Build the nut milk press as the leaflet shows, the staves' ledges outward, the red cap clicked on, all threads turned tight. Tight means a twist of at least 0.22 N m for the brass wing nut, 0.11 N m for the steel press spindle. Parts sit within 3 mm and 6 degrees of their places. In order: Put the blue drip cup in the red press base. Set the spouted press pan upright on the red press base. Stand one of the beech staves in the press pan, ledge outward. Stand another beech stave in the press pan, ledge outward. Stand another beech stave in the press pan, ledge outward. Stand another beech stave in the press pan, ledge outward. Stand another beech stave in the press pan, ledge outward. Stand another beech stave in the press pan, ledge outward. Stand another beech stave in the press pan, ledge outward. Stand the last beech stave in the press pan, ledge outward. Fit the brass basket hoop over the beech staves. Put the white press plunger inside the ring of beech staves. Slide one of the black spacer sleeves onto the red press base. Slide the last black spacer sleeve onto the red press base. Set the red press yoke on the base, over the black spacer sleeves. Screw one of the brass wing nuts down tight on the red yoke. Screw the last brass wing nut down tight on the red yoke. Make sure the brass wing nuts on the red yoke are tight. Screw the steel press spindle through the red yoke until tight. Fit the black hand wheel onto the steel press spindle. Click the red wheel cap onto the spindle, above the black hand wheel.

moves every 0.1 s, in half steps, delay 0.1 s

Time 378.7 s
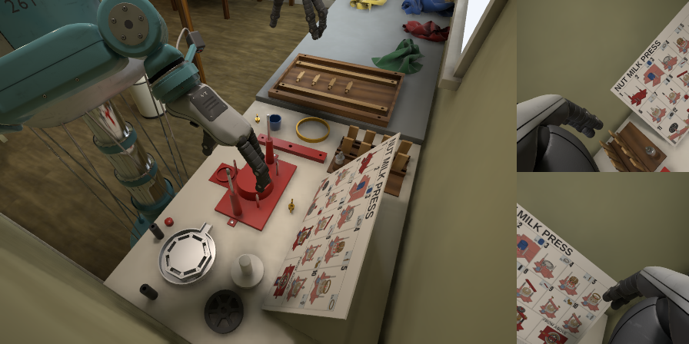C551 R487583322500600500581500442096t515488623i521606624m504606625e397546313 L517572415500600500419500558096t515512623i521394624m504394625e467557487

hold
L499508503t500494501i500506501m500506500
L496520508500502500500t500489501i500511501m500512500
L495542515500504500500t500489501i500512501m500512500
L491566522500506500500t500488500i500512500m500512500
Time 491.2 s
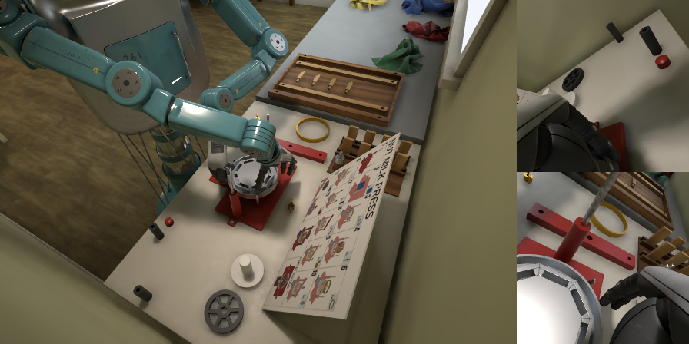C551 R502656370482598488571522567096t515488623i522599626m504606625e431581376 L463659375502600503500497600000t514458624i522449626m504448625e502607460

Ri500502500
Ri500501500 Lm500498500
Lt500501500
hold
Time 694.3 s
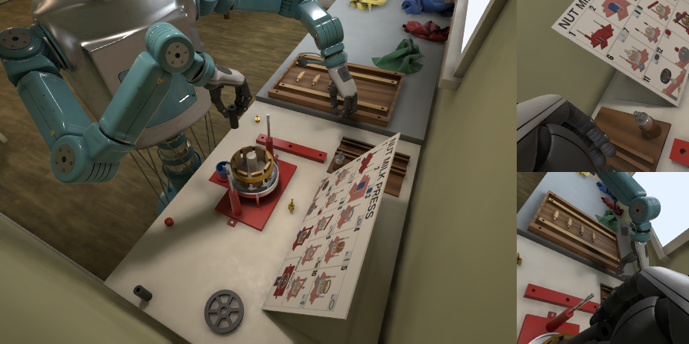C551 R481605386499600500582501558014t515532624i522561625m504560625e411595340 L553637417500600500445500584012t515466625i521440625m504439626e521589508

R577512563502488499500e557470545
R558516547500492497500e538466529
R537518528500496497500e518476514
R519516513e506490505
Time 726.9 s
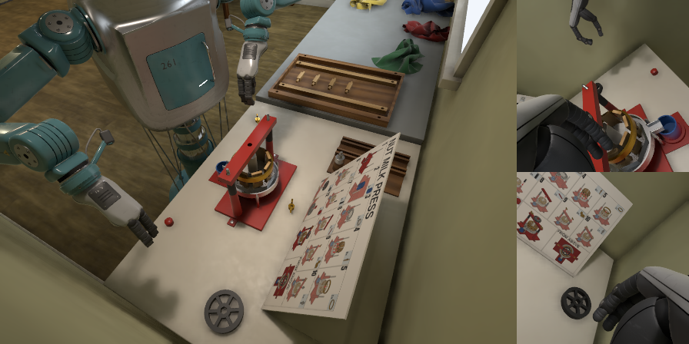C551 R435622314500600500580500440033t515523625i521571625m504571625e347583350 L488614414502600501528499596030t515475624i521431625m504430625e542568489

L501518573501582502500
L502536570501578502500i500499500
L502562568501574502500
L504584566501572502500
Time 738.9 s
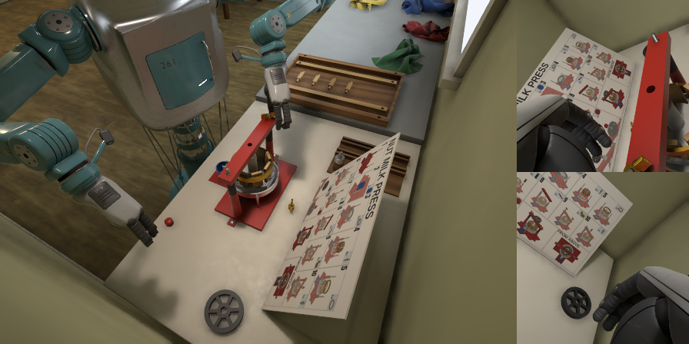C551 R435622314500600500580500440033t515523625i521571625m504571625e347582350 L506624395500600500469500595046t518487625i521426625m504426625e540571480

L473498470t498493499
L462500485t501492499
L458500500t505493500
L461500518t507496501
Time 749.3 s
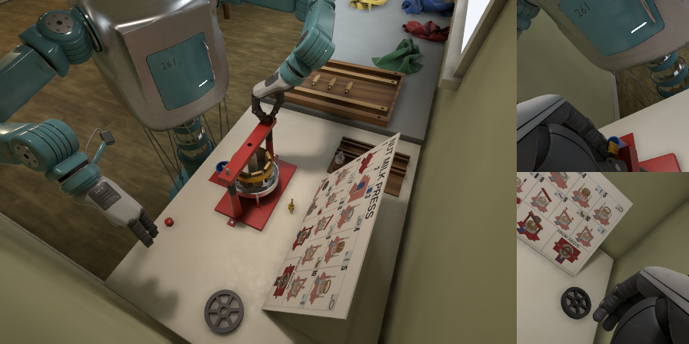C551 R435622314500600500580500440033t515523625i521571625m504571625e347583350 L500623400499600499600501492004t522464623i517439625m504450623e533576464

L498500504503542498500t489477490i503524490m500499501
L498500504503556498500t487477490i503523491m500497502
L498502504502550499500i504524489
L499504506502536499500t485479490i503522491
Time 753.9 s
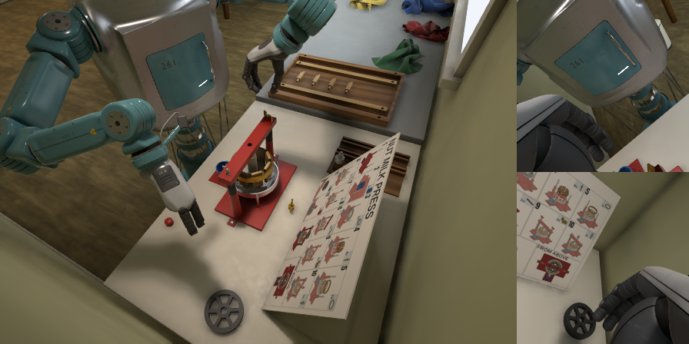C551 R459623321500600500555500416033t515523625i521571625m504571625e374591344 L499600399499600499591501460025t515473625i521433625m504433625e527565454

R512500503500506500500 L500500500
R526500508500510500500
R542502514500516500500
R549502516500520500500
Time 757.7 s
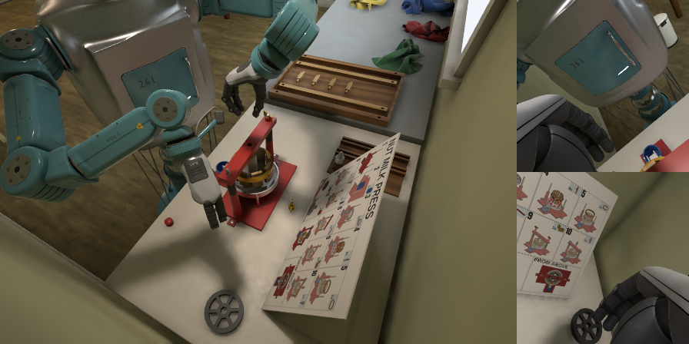C551 R471623325500600500539500408033t515523625i521571625m504571625e394595328 L488600378499600499592501460025t515473625i521433625m504433625e517565433

R502522499e509558513 L502522499e498576484
R502542499e516590518 L502540499e496606478
R502552499501500502500e518600522 L503552498e500598483
R500552500e518598524 L502552499e506574491
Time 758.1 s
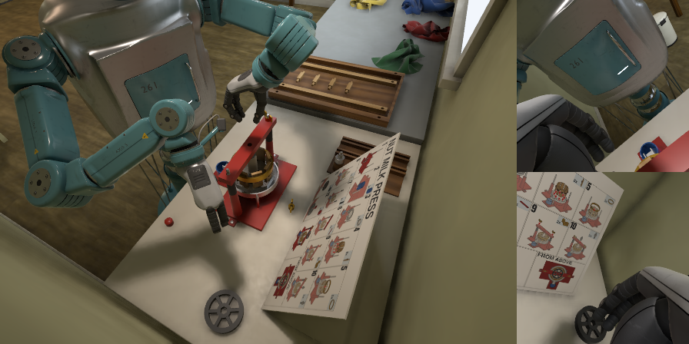C551 R471629325499600501539501408033t515523625i521571625m504571625e395605331 L489607378499600499591501460025t515473625i521433625m504433625e516579430

R498544501e518588522 L498544501e511556495
R498532501e519572513 L498532501e513546493
R500516500499500498500e514542499 L498516501e511532495
Re505512494
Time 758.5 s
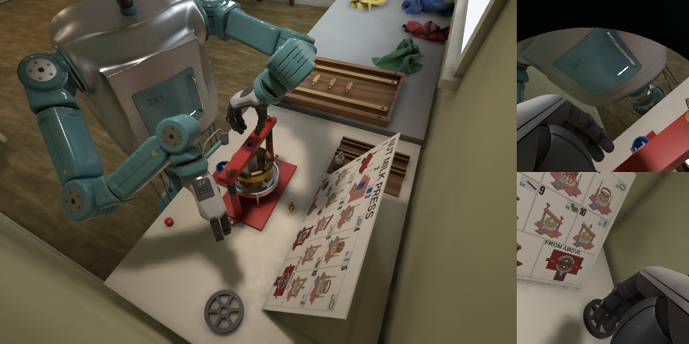C551 R471638325499600501540501408033t515523625i521571625m504571625e399624335 L489615378499600499592501460025t515473625i521433625m504433625e518592429

hold
R498498501
R500502500
hold
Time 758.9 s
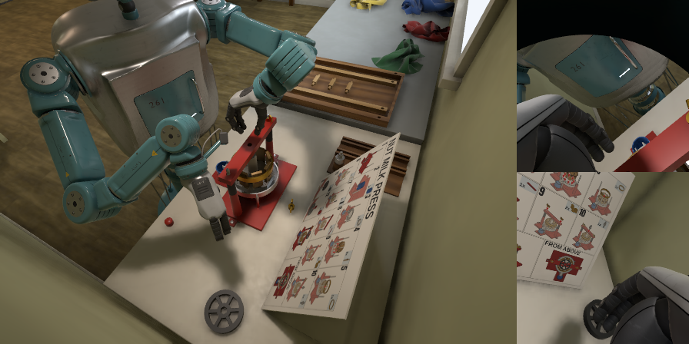C551 R471638325500600500540500408033t515523625i521571625m504571625e399626334 L488615378499600499591501460025t515473625i521433625m504433625e519594428

R505502494500496500500 L505502496500496500500t500506500i500495500m500494501
R513500483498488501500 L511500492500488500500t500508500i500493500m500492501e506492508
R526500461498474501500 L526504481500474500500e512480513
R544502441500460500500 L538508470502460499500m500497500e516472518
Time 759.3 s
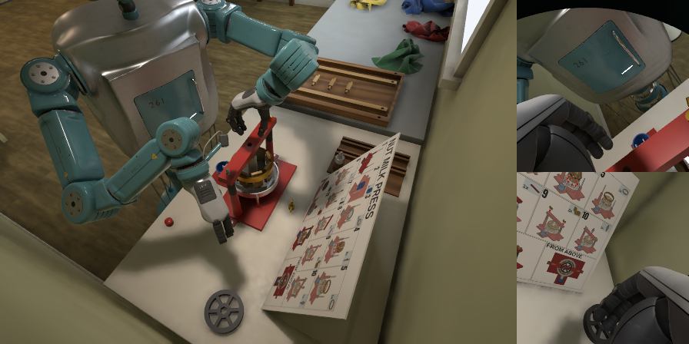C551 R473638322499600500545500411033t515523625i521571625m504571625e399625333 L490615376499600499594501466036t515479625i521428626m504427626e519593429

R553504427502450499500 L551520458502446499500e514482519
R557502425499446498500 L562536450500434500500e513500518
R548500436499456498500 L569554448500428500500e511518519
R533500457499470498500 L567570449500430500500
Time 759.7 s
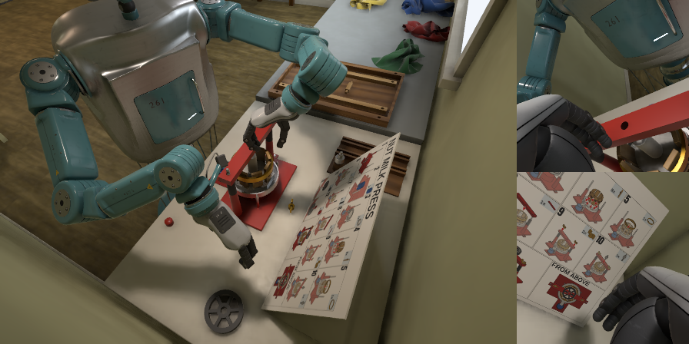C551 R484638308499600500573501432033t515523625i521571625m504571625e399619330 L502621367500600500600500507040t515481625i521426626m504426626e522590432

R518500474500482497500 L558584453500438500500
R507500490 L545594463500450500500
L531604475500466500500
L518610487499480498500
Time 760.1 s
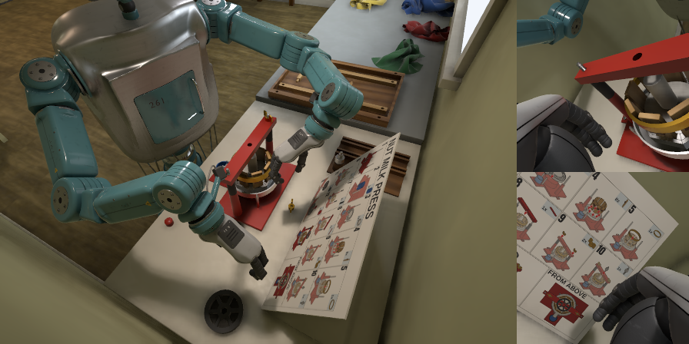C551 R487638303500600500580500440033t515523625i521571625m504571625e401616329 L513639358499600501588501547040t515481625i521426626m504426626e523597435

L507606493
L500592497
L500570500
L498546501
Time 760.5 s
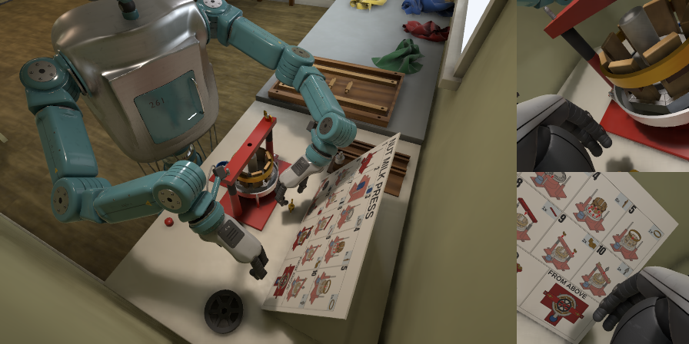C551 R487638303500600500580500440033t515523625i521571625m504571625e401616329 L514661357500600500586500552040t515481625i521426626m504426626e519609434

L500524500
hold
L500502500
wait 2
L500502500
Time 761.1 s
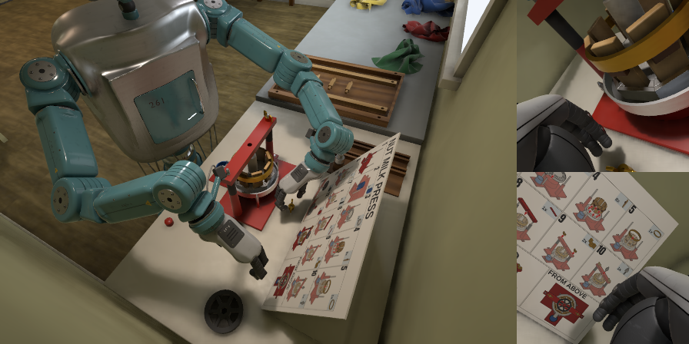C551 R487638303500600500580500440033t515523625i521571625m504571625e401616329 L514665357500600500586500552040t515481625i521426626m504426626e519611434

L500506500
L498514501
L498522501
L499526498
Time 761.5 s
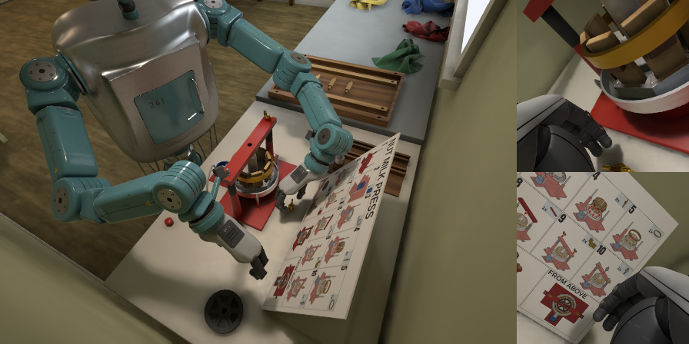C551 R487638303500600500580500440033t515523625i521571625m504571625e401616329 L514667357500600500586500552040t515481625i521426626m504426626e518611434

L499526498500502500500
L500522500
L500514500
hold
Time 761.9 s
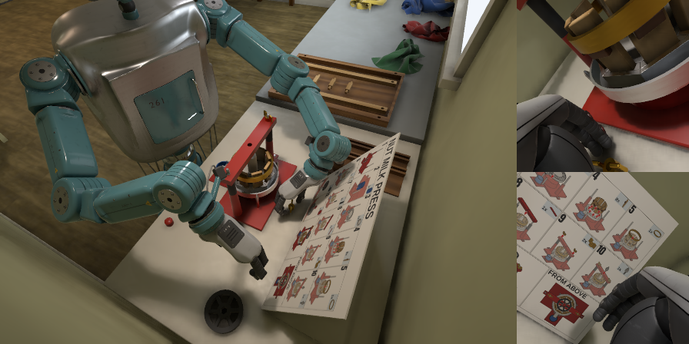C551 R487638303500600500580500440033t515523625i521571625m504571625e401616329 L514672357500600500586500551040t515481625i521426626m504426626e516614433

hold
L500500500t500495500i500504500m500504500
Lt500493500i500505500m500506500
Li500505500
Lt500494500i500506500m500506500
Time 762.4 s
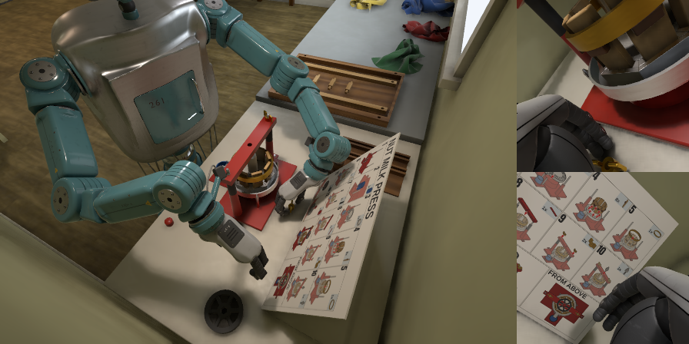C551 R487638303500600500580500440033t515523625i521571625m504571625e401616329 L514672357500600500586500551033t515477625i521429626m504429626e516614433

Lt500495500i500506500m500506500
Lt500495500i500506500m500506500
Lt500495500i500506500m500506500
Lt500495500i500506500m500506500
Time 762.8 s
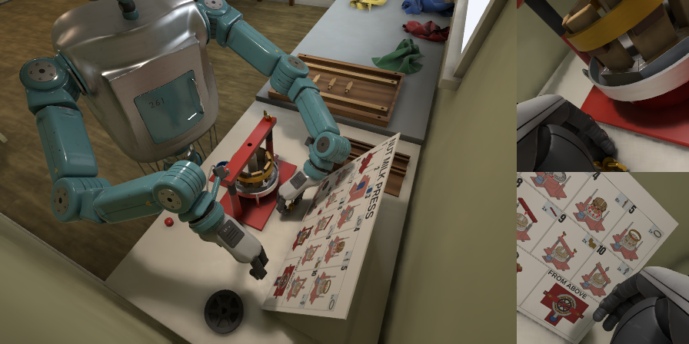C551 R487638303500600500580500440033t515523625i521571625m504571625e401616329 L514672357500600500586500551019t515470625i521436626m504436626e516614433

Lt500495500i500506500m500506500
Lt500499499i500506499m500501499
Li500506500
Lt500496499i500501500m500503499
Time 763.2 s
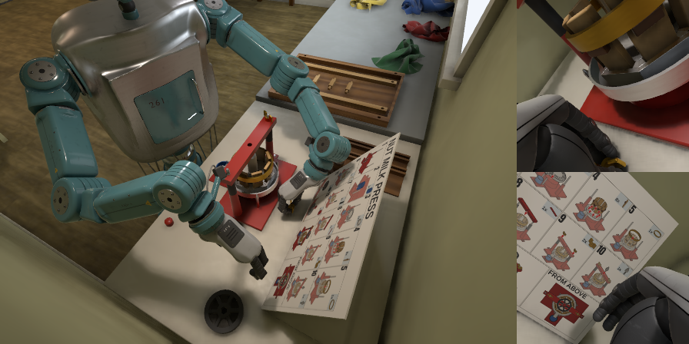C551 R487638303500600500580500440033t515523625i521571625m504571625e401616329 L514672357500600500586500551011t516468625i521443626m504440626e516614433

Lt500490498i500503499m500505499
Lt501487497i500505498m500506499
Li500505498
Lm500506498
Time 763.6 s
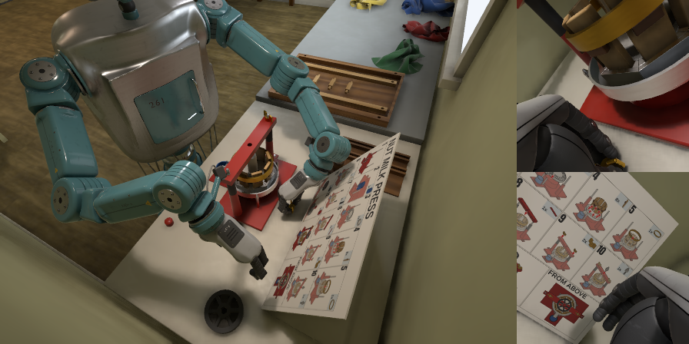C551 R487638303500600500580500440033t515523625i521571625m504571625e401616329 L514672357500600500586500551008t516466625i521445626m504441626e516614433

Li499504498m501506497
Lt500490497
hold
hold
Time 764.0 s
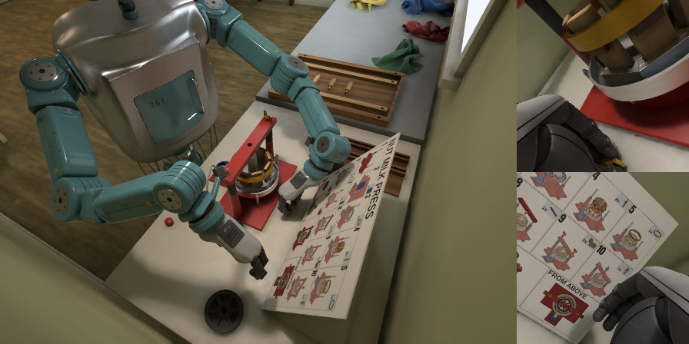C551 R487638303500600500580500440033t515523625i521571625m504571625e401616329 L514672357500600500586500551008t516466625i521445625m504441626e516614433

hold
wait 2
L500494500500498500500
L497484500500496500500t500489496m500507497
L494466499500492500500i500505498e519484516
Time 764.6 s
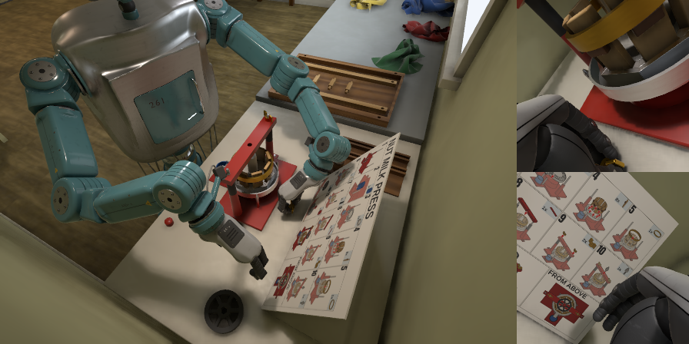C551 R487638303500600500580500440033t515523625i521571625m504571625e401616329 L514672357500600500586500551008t516466625i521445625m504440626e516614433

L490446500500484500500t500488496
L483420497500474500500t500488497
L478400496500464500500
L473390497501458502500t500487496i499505498m501508497
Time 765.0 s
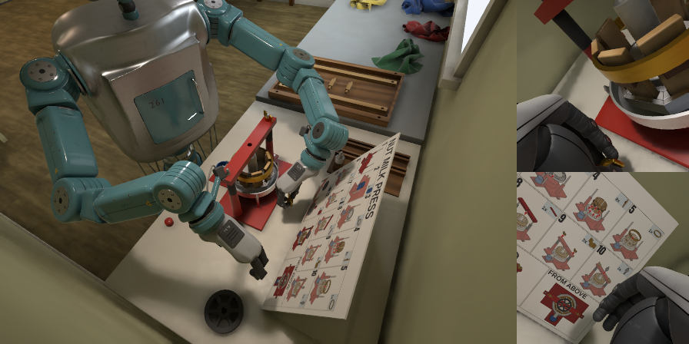C551 R487638303500600500580500440033t515523625i521571625m504571625e401616329 L511658357500600500577500564008t516466624i521446625m504440626e523608441

L472386498500456503500t500486496i499506498
L470382497498456501500e522442521
L470384497500454500500e517436510
L468394496501450502500e510438503
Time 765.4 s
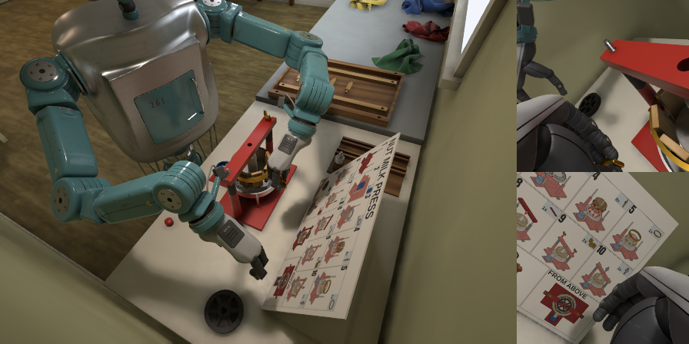C551 R487638303500600500580500440033t515523625i521571625m504571625e401616329 L506636356500600499556500583008t516465625i521446625m504440626e527600445

L466410495500448503500
L462430495500442503500
L456454494501434502500
L453476492501428502500
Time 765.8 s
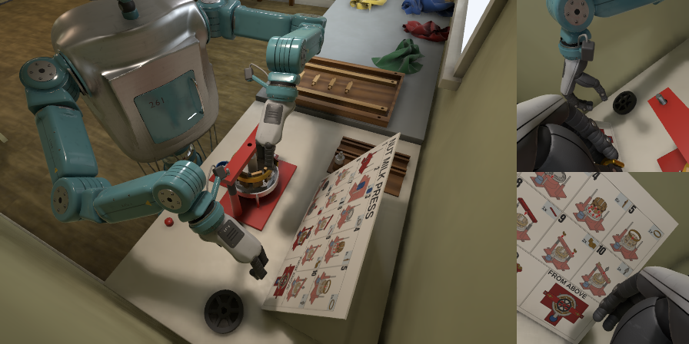C551 R487638303500600500580500440033t515523625i521571625m504571625e401616329 L499617355500600500521500598008t515465625i521446625m504440626e529588444

L451490494500424500500
L451498494500422500500
L450502492498422501500
L448506493498422501500e444472427
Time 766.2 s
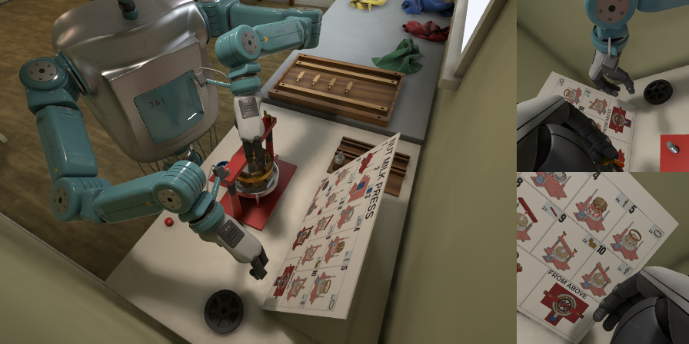C551 R487638303500600500580500440033t515523625i521571625m504571625e401616329 L489614354500600500467500594008t515465625i521446625m504440626e524581435

L448510493500424500500e433452428
L455514493500432500500e435448441
L465516496500442500500e440452455
L476516498500458500500e454462471
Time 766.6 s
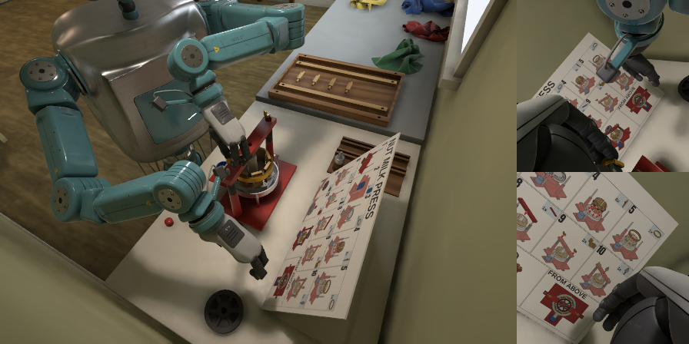C551 R487638303500600500580500440033t515523625i521571625m504571625e401616329 L478616352500600500423501564008t515465625i521446625m504440626e511573421

L485510496498474501500e467472482
L492504499e484486492
Le496496498
L500502500501500502500
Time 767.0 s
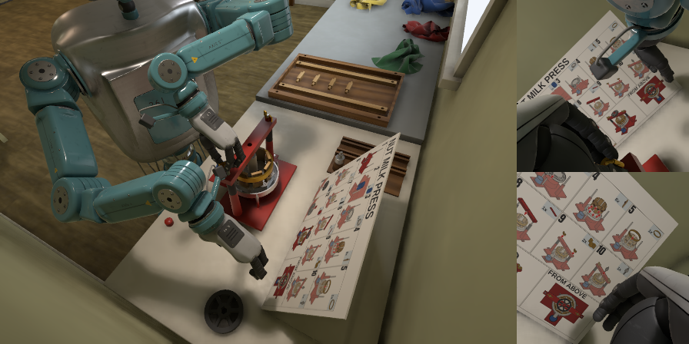C551 R487638303500600500580500440033t515523625i521571625m504571625e401616329 L475618352500600499411501546008t515465625i521446625m504440626e504567416

hold
hold
Lt501487496m500509496
L500500500502500499500
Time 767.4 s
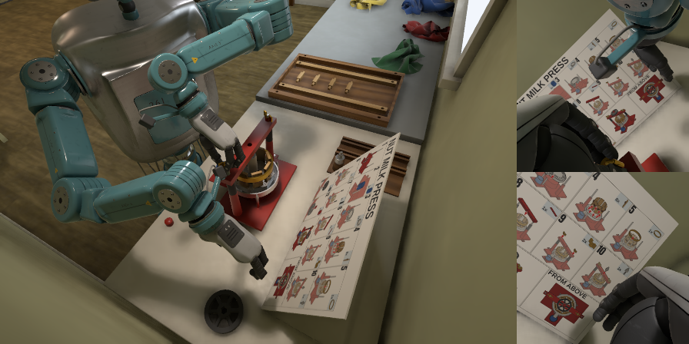C551 R487638303500600500580500440033t515523625i521571625m504571625e401616329 L475618352500600500411500546008t515465625i521446625m504440626e504567416

L500500500503500498500
L499500498505500496500
L499500496506500495500
L499500496506500495500
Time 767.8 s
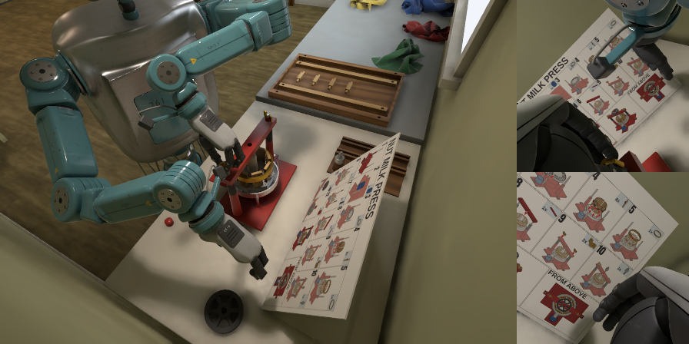C551 R487638303500600500580500440033t515523625i521571625m504571625e401616329 L475618352501600502411500546007t516465625i521446625m504440626e502567415

L498502497506500495500
L499502498505500496500
L500500497503500498500
L500502497
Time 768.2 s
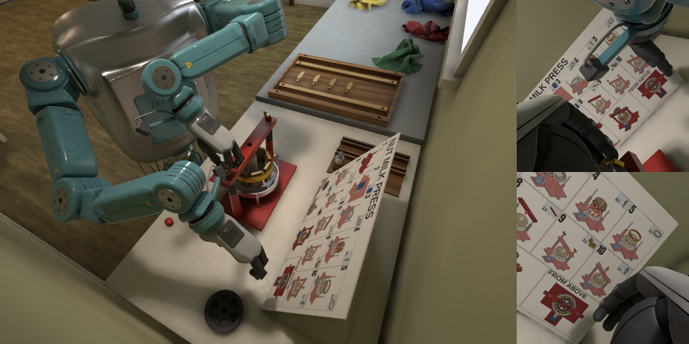C551 R487638303500600500580500440033t515523625i521571625m504571625e401616329 L474619351504600506411501546007t516465625i521446625m504440626e500567414

L500506500502500499500
L500510500
L500510500
L500512500
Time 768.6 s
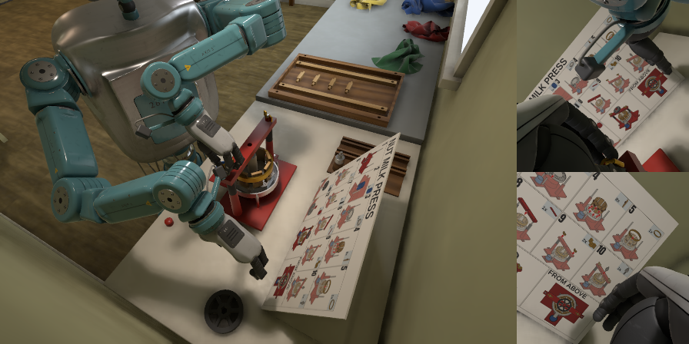C551 R487638303500600500580500440033t515523625i521571625m504571625e401616329 L475620351505600508411501546007t516465625i521446625m504440626e499567413

L500512500
L500512500
L500510500
hold
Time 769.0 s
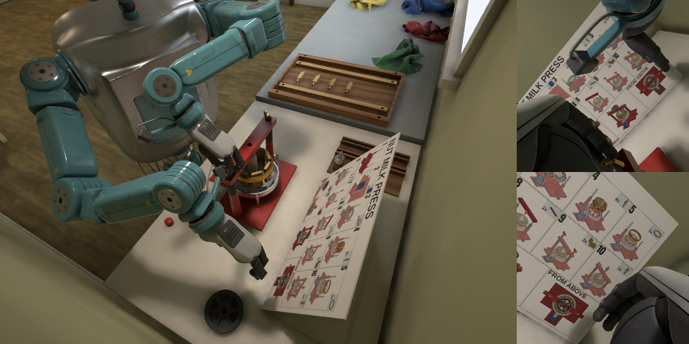C551 R487638303500600500580500440033t515523625i521571625m504571625e401616329 L475622351505600508411501546007t516465625i521446625m504441626e499569413

Lt500491497i500503499m501508496
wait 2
Lt500493498i499502499m500505498
Lt500498500i500501500m500501500
L501500502498500501500t500501500i500499500m500499500
L505500504t500501500i500499500m500499500
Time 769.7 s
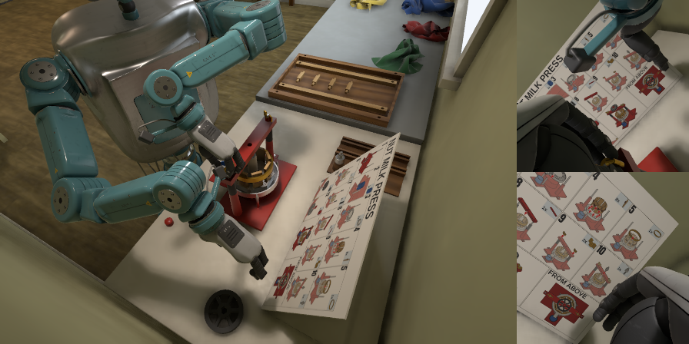C551 R487638303500600500580500440033t515523625i521571625m504571625e401616329 L475623351505600507411501546009t516467625i521445625m504440626e499569413

L510502507495500504500t500502500i500498500m500498500
L517502513492500506500t500502500i500497500m500497500
L521500515490500507500t499505500i500492500m500494500
L522500514491500504500t498509499i500485499m500490499e530498525
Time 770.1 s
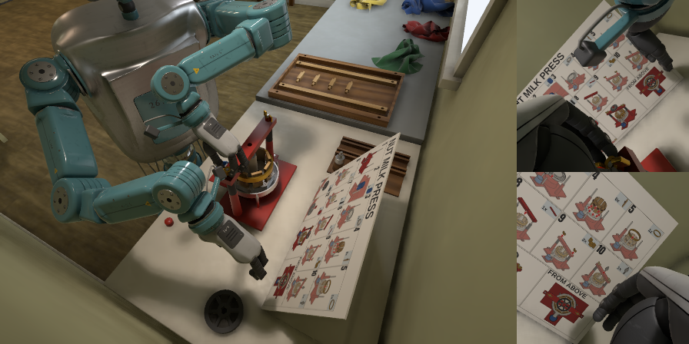C551 R487638303500600500580500440033t515523625i521571625m504571625e401616329 L477623353502600503411500546017t517472625i522442625m504437626e503569415

L527500507t498513498i500484500m500489499e522494521
L534502503498500501500t499510498i500490500
L536500491t500503500
L531500478t500498500
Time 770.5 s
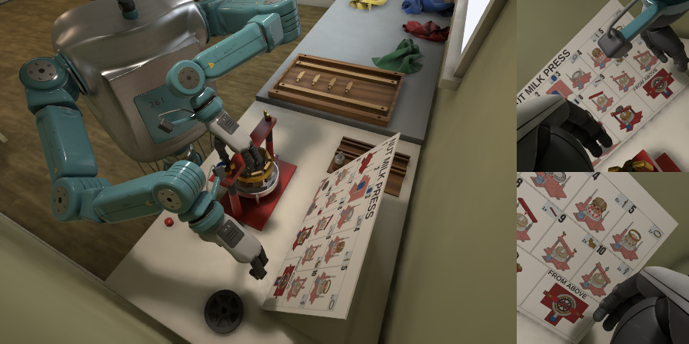C551 R487638303500600500580500440033t515523625i521571625m504571625e401616329 L483623354500600499411500546043t515484624i522426625m504426625e509569420

L517500465t500497501
L502502462t501495500
L484502465t503494500
L468500473t505495500
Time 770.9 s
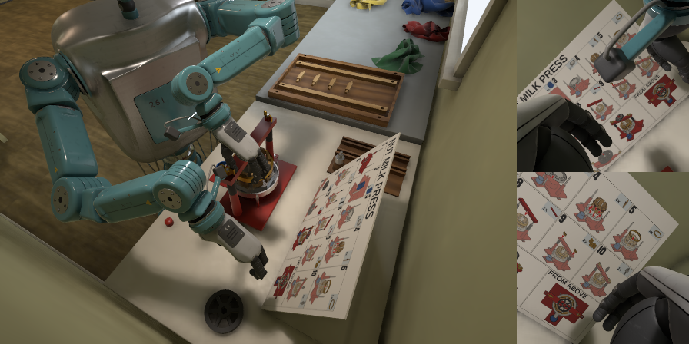C551 R487638303500600500580500440033t515523625i521571625m504571625e401616329 L486623347500600500411500546041t511482624i522426625m504425625e508570419

L459500488t507498500
L456502504t507501501
L465502523t506504501
L477502536t503505501e505488506
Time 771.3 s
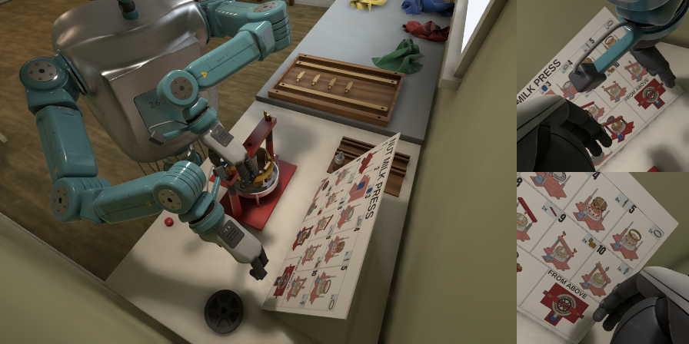C551 R487638303500600500580500440033t515523625i521571625m504571625e401616329 L478623346500600499411500546035t517475624i522426625m504425625e503571415

R500500500 L497500540t500506501e517486517
L514500537t498506500e524496520
L529500523t496504500e529502523
L537500510t495503500e525502521
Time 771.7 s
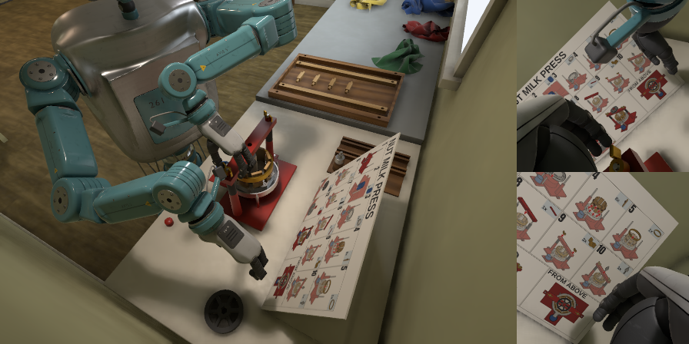C551 R487638303500600500580500440033t515523625i521571625m504571625e401616329 L480623354500600499411500546042t520482625i522426625m504425625e508569419

L537500493t494501500e515500514
L534500478t494498500
L520500466t495496499
L505502459t498493499
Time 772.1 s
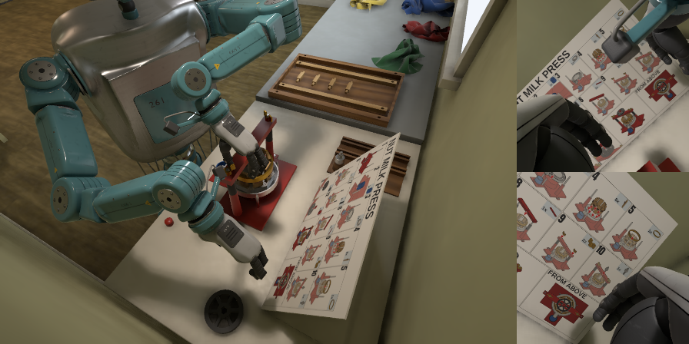C551 R487638303500600500580500440033t515523625i521571625m504571625e401616329 L485623351500600500411500546047t514487625i522426625m504425625e509569420

L486500463t501492499
L470500472t505493500
L459500488t508496500
L456502504t509500501
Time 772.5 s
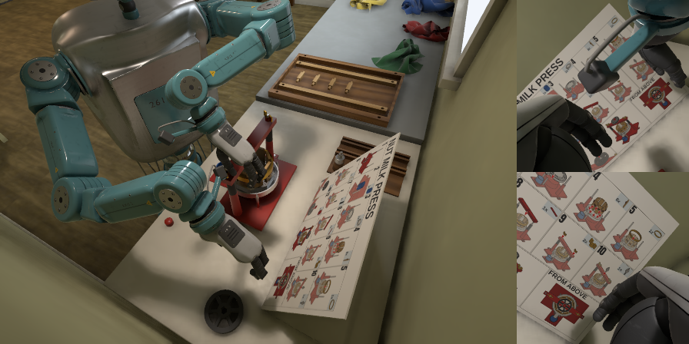C551 R487638303500600500580500440033t515523625i521571625m504571625e401616329 L483623345500600500411500546035t508476623i522426625m504425625e505570416

L462502520t509505501
L475502533t505508502
L497500540t502508501
L514500537t499507501e525494521
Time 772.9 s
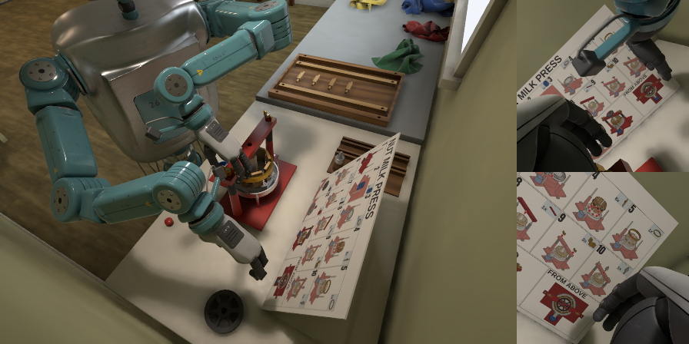C551 R487638303500600500580500440033t515523625i521571625m504571625e401616329 L476623350500600499411500546037t520477624i522426625m504425625e503570415

L529500523t497505500e528494524
L537500510t495504500e522496521
L538500495t494501500
L534500478t494498500
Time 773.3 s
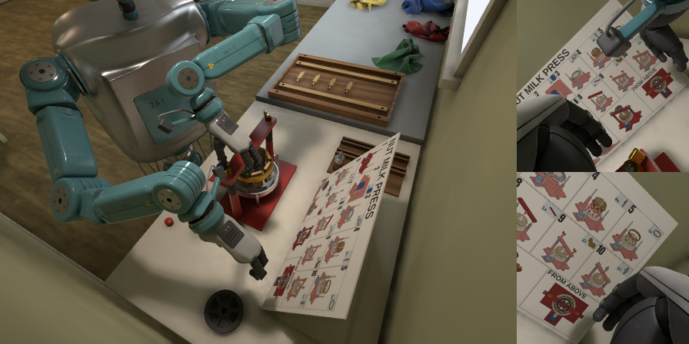C551 R487638303500600500580500440033t515523625i521571625m504571625e401616329 L482623354500600499411500546045t519486625i522426625m504425625e509569420

L520502466t495495500
L505502459t497493500
L486500463t500492500
L469500471t505493500
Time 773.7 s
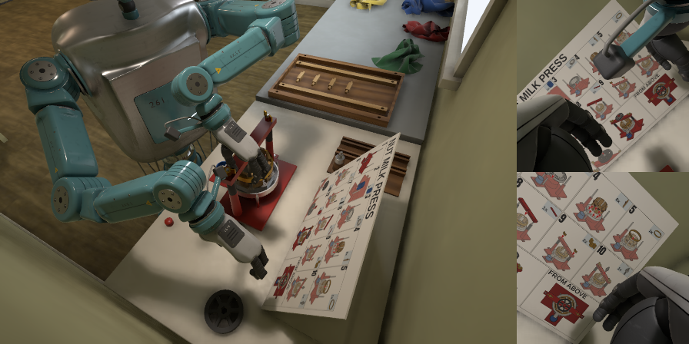C551 R487638303500600500580500440033t515523625i521571625m504571625e401616329 L485623347500600500411500546041t508482624i522426625m504425625e506571417

L459500485t507496500
L457502502t509500500
L464502521t509505501
L476502535t505508501e504490505
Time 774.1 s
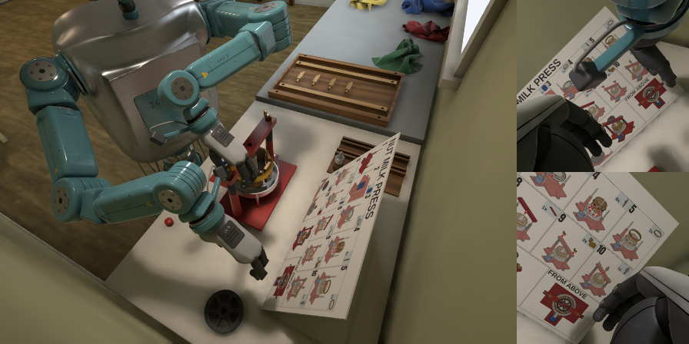C551 R487638303500600500580500440033t515523625i521571625m504571625e401616329 L479623346500600499411500546032t515473623i522426625m504425625e503571415

L495502538t502508501
L513500535t499507500
L528500524t497506500
L538500512t495504500
